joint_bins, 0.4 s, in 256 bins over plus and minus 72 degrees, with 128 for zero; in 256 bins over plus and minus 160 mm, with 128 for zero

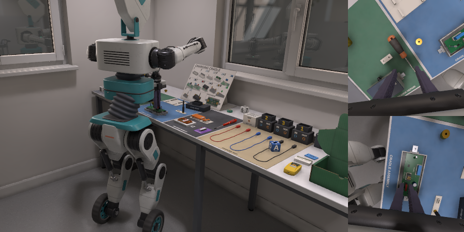R joints 101 15 -120 129 -101 64 48, 274 -59 53, 5 -2 -100, 92 -39 5, 14. L joints 81 43 -87 108 82 -89 14, 433 174 97, 0 0 -100, -78 -62 0, 57. Torso joints 330. Base. Camera -1330 -955 614, 85 41 -32, 44 -90 2

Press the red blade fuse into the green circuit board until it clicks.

131 128 134 119 145 130 63 112 128 128 128 128 128 128 128 113 128 128 128 128
